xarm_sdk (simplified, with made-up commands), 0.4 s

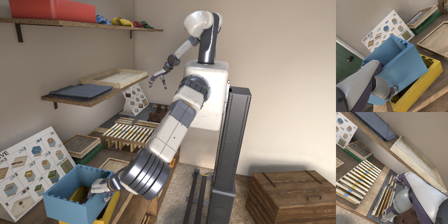R 412 -469 462, 0 0 -100, 100 0 0, 96, tips 15 -12 123, 21 106 124, 4 106 125, -13 107 122, -28 104 102. L 410 318 140, 19 -2 -98, -98 8 -19, 17, tips 16 -29 124, 21 -62 125, 4 -62 125, -13 -60 122, -27 -62 109. Base. Camera -25 930 835, 23 -90 -36, -96 -26 5
right.set_servo_cartesian([412.2, -469.4, 462.1, 180.0, 0.0, 90.0])
right.set_gripper_position(850)
right.move_thumb(14.9, -12.0, 123.1)
right.move_index(21.1, 105.6, 124.2)
right.move_middle(3.9, 106.3, 125.3)
right.move_ring(-12.5, 106.7, 121.6)
right.move_little(-28.1, 104.4, 102.2)
left.set_servo_cartesian([409.9, 317.9, 139.9, -169.1, -0.1, -94.7])
left.set_gripper_position(152)
left.move_thumb(15.5, -29.5, 124.2)
left.move_index(21.2, -61.6, 125.4)
left.move_middle(3.6, -61.7, 125.1)
left.move_ring(-12.7, -60.5, 121.9)
left.move_little(-27.3, -62.4, 109.4)
base.move(0.0, 0.0, 0.0)

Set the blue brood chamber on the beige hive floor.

left.set_gripper_position(54)
left.move_thumb(14.9, -35.4, 124.2)
left.move_index(21.3, -58.4, 125.7)
left.move_middle(3.6, -53.9, 125.2)
left.move_ring(-12.7, -56.2, 121.1)
left.move_little(-27.6, -52.9, 109.5)
base.move(0.0, 0.1, 0.0)
